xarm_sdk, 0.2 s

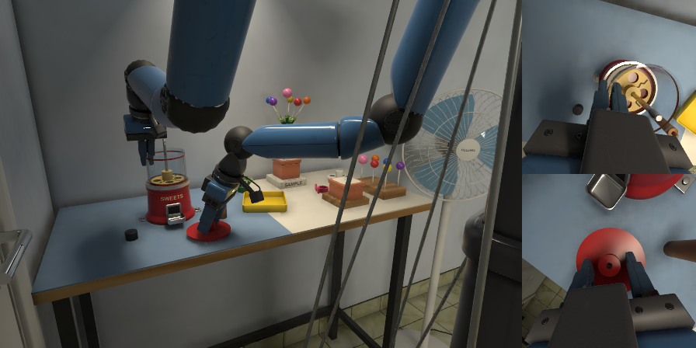R 486 69 30, 33 23 -92, 57 -82 0, 50. L 670 145 169, 35 -7 -93, -20 -98 0, 8. Camera -177 426 373, 75 -59 -28, -62 -79 -1
right.set_servo_cartesian([486.2, 69.3, 30.1, -180.0, -23.4, 35.1])
right.set_gripper_position(452)
left.set_servo_cartesian([670.0, 144.9, 169.0, -179.8, -21.1, -11.4])
left.set_gripper_position(68)

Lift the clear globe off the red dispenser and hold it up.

right.set_servo_cartesian([486.1, 69.2, 30.1, -180.0, -23.4, 35.1])
left.set_servo_cartesian([670.1, 144.7, 169.1, -179.9, -21.2, -11.4])
left.set_gripper_position(4)
